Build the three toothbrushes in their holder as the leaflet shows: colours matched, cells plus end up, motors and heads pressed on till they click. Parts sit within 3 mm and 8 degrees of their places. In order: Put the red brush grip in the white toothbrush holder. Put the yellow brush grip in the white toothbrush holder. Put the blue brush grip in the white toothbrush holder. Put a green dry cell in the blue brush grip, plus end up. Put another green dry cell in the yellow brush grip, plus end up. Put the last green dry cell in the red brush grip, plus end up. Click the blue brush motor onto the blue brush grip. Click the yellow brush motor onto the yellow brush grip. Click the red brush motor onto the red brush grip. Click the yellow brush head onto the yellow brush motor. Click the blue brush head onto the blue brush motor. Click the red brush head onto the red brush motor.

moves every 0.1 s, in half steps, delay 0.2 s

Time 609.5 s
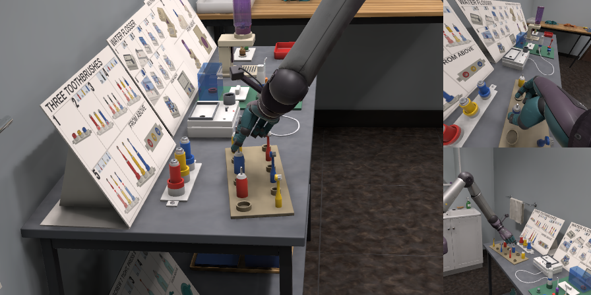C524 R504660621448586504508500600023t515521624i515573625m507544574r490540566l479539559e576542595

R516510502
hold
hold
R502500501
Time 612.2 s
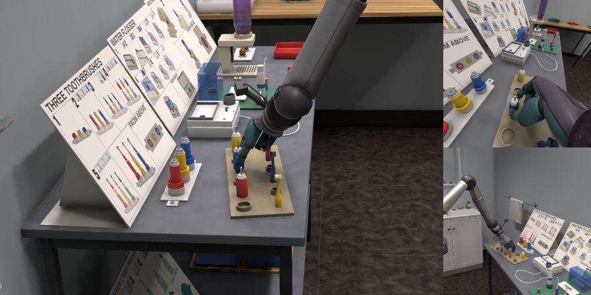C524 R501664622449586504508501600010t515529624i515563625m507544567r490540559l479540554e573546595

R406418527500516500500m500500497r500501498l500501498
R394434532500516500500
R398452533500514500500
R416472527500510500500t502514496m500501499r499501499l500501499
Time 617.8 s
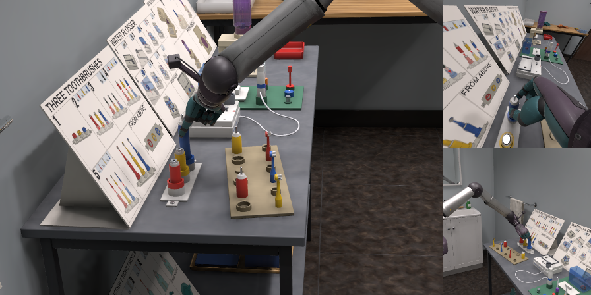C524 R471653631450586512522499598009t516530624i515563625m507545562r490543556l478541551e565558602

Rt501512497i502487496
Rt500499500i500501500
Rt500497500i500503500
Rt501496500i500505500
Rt500491500i500510500m500499504r500499502l500500502
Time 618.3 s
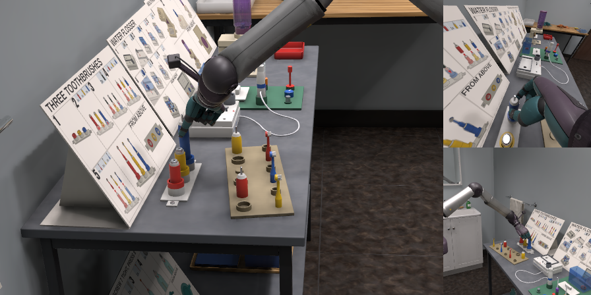C524 R471653631450586512522499598013t516527624i515565626m507545562r490543556l478541551e565558602

Rm499499506r500498506l500499503
Rt499495500i500505500m499500507r500499505l501498506
Rt499499500m499500506r500499503l500499504
Rm500500506r500500502l500500502
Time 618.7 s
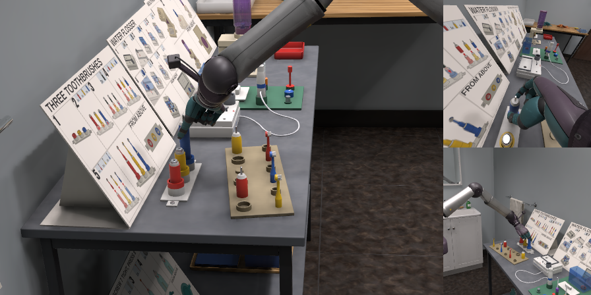C524 R471653631450586512522499598024t516520624i515574626m506544568r490541561l478540554e565558602

R504498501m500499504r500500502l500500502
R517498498m500500502r500501503
R536498495m500500501r500500502
R564496502500498500500m500500501r500500502l501500502
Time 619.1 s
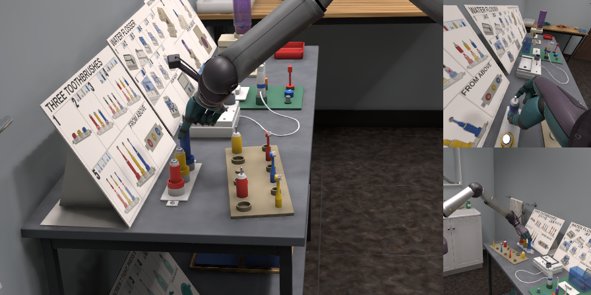C524 R472653631450586512522499598024t515520624i515574626m506543573r490541563l478540557e565558602

R589492517
R603490540500496500500r500499501
R608494562r500499501
R604506577498498499500
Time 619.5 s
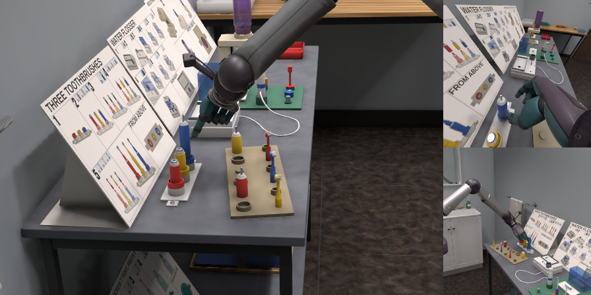C524 R483652633450586511521499598023t515520624i515574626m506543574r490541565l479540559e570549602

R600518585498498499500
R588534573
R576548557498498499500
R555550535
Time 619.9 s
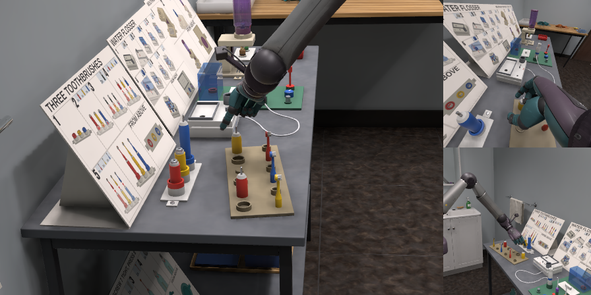C524 R498654645449586510519500598023t515520624i515574626m506543574r490540566l479540559e576543606

R539544519e486516492
R522528510500498500500
R512516503
hold
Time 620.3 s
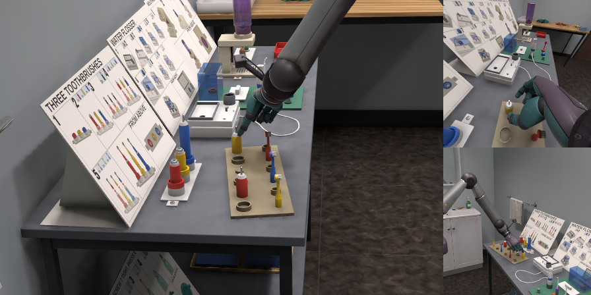C524 R505661649449586509518500598023t515520624i515574626m506543574r490540566l479540559e574544606

hold
hold
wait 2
R491514502
R480530505t500505500i500494500
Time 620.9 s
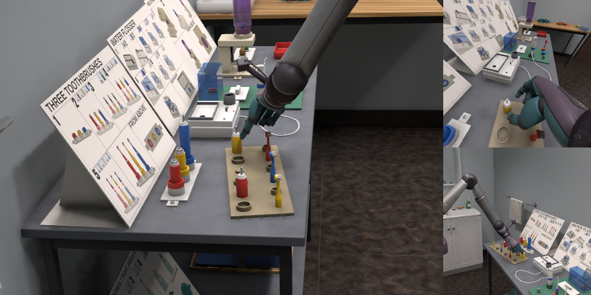C524 R506662649449586509518500598023t515520624i515574626m506543574r490540566l479540559e574545605

R474540505
R474538505i500494500
R482526504t500504500i500494500
Rt500504500i500494500
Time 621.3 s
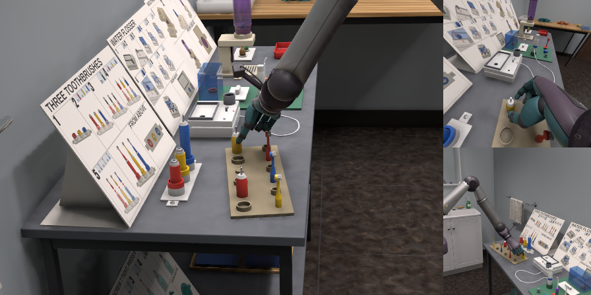C524 R502667650449586509518500598016t515524624i515568626m506543574r490540566l479540559e570550606

Ri500494500
Rt500504500i501493500
R502500501t500502500i500496499
Rt500507498i501491497m500500498r500500499l500500499
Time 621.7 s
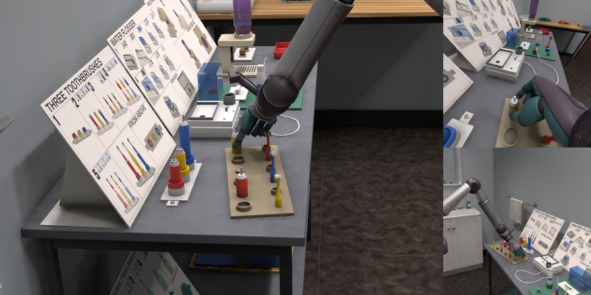C524 R501669650449586509518500598011t515527625i515564626m506543574r490540566l479540559e569551606

Rt501513496i502486495m500500497r500500497l500500497
Rt501515496i502486495
Rt501516496i502485495m500500497r500500497
Rt501515496m500500497r500500497l501501498
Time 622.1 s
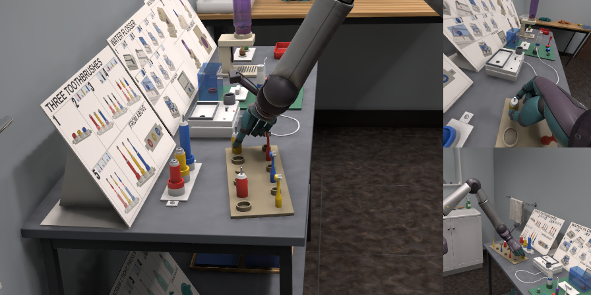C524 R501669650449586509518500598010t515528624i515562625m506544571r490540563l479540557e569551606

R502494501m500500497l501501498
R502476501m500500497r500500497l501501498
R499454498500502500500m500500497r500501497l500500498
R490438483500504500500
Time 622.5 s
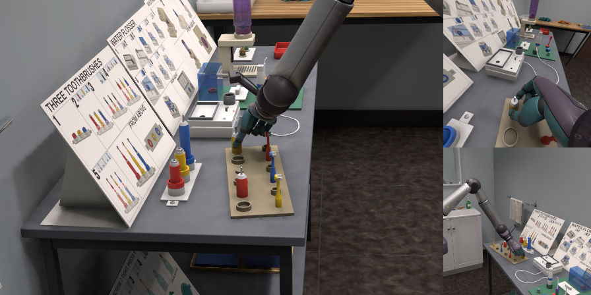C524 R501669650449586509518500598010t515528624i515562625m506544568r490540560l479541555e569551606

R478436465500508500500m500500497r500501497l500500498
R460438440500510500500
R445440419500512500500
R435444404500512500500m500501498r500501499l500501499
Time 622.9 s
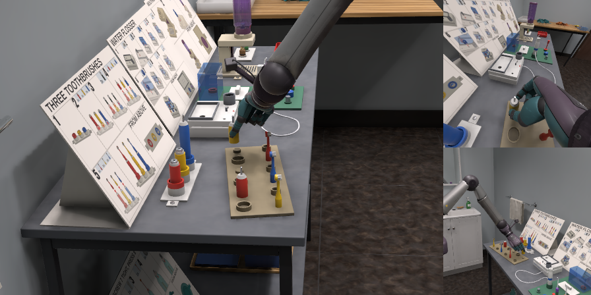C524 R498659646450586511521500598010t515528624i515562625m506544565r490541557l479541552e573546606

R432450397500510500500
R429456394500510500500
R426462396500508500500r499501499
R428472404500508500500
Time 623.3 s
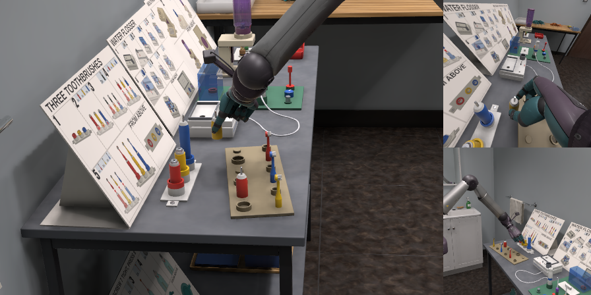C524 R487651631450586514527500596010t515528624i515562625m506545563r490542556l478542551e571548601

R435482417500508500500
R449492435
R462498455500504500500
R480498474
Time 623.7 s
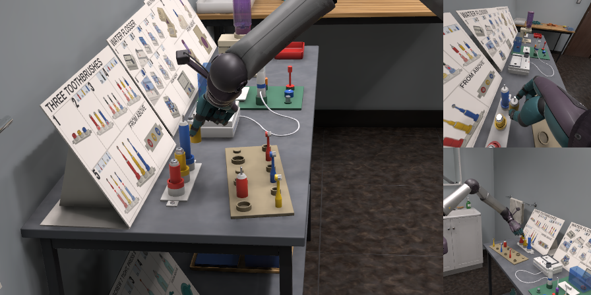C524 R476648617451586516531500595010t515528624i515562625m506545563r490543556l478542551e567555596

hold
hold
R500498500499500502500
hold
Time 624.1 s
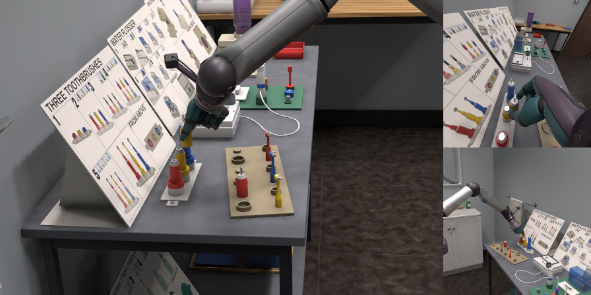C524 R474648613452586517532500595010t515528624i515562625m506545563r490543556l478542551e565558594

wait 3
R497500503
R492502506
R490504508498500501500
R488504507
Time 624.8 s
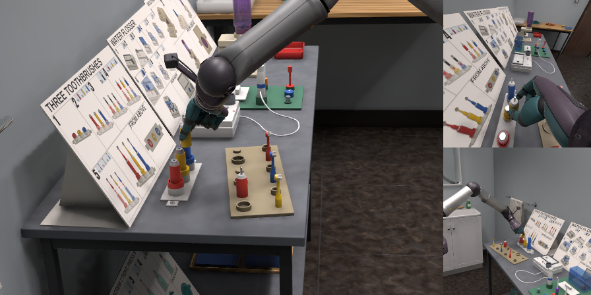C524 R473648614451586517532500595010t515528624i515562625m506545563r490543556l478542551e565558594

R488502507
R488502507498500501500
R490502508
R492504508
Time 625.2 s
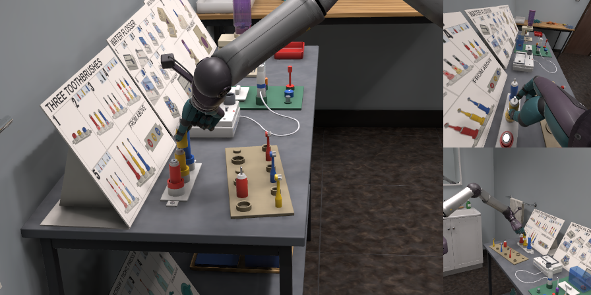C524 R470649615451586515532501595010t515528624i515562625m506545563r490543556l478542551e564560595

R492502506
R497504505
R499504504
R501506502
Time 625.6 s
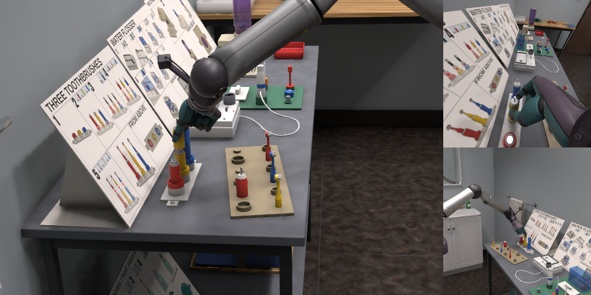C524 R469649615450586515532502595010t515528624i515562625m506545563r490543556l478542551e563562596

R502506501
R502508501
R502508501
R502508501
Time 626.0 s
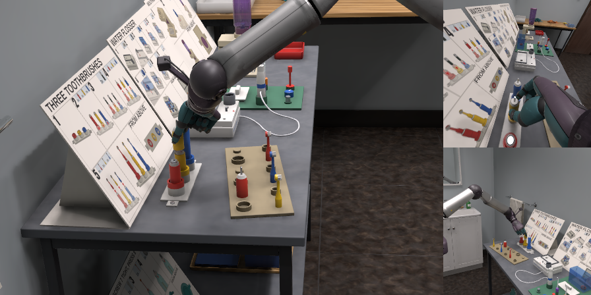C524 R469651615450586515532502595010t515528624i515562625m506545563r490543556l478542551e563562596

R502506501
hold
hold
hold
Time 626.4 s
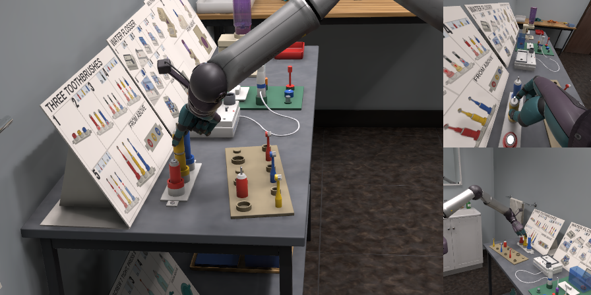C524 R469652615450586515532502595010t515528624i515562625m506545563r490543556l478542551e562563595

Rt502519494i503483494
R501500502t503529489i505473488r500500501
R501502502t504535485i507467484
R501506502r500501500
R502508501
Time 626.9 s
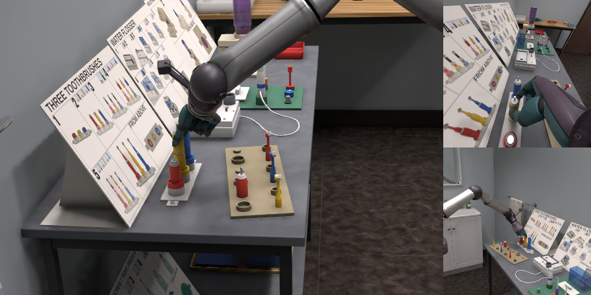C524 R469652615450586515532502595009t515529624i516562625m506545563r490542556l478542551e562563595

R502510501
R502514501
R502516501
R502520501498500499500
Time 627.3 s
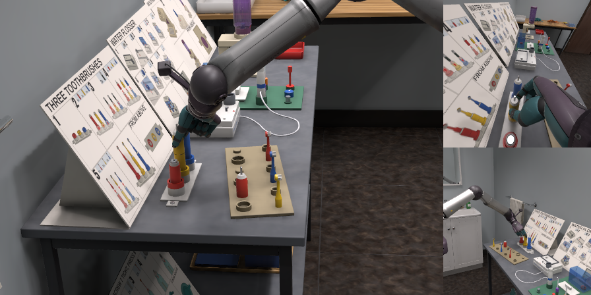C524 R469653615450585515532502595009t516529624i515562625m506545563r490543556l478542551e562564595

R504522501
R504522501
hold
R502514501
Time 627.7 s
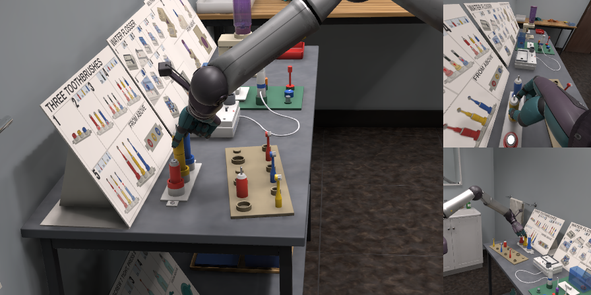C524 R469653616450585515532502595009t517530624i515562625m506545563r490543556l478542551e562564596

R502510501
R502504501e500502494
R502500501
R502500501
hold
